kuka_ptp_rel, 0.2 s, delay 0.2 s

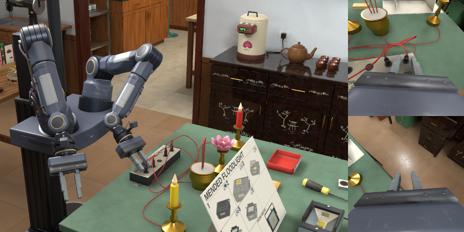R joints 28 21 -18 101 106 -7 70, 447 -606 957, 46 -48 -74, -73 -69 0, 28. L joints -25 77 27 102 41 -63 128, 475 -178 842, 77 -29 -57, -35 -94 0, 28. Torso joints 520. Base. Camera 1153 -1553 1722, -35 85 -40, 92 39 2

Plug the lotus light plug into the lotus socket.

L: PTP_REL {A1 -0.05, A2 -3.06, A3 1.60, A4 1.85, A5 4.46, A6 1.04, A7 -2.38}
